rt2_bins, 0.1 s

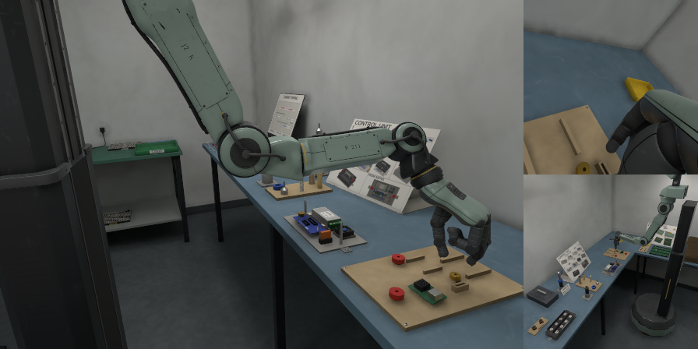R 664 -136 879, 0 0 -100, 56 -83 0, 18, tips 19 30 149, 20 82 150, 8 52 89, -13 49 79. Base. Camera 121 -662 1255, 22 93 -27, 97 -25 -5

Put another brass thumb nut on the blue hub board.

0 129 129 120 128 128 128 214 128 128 128 128 128 128 128 128 128 128 128 128 128 128 128
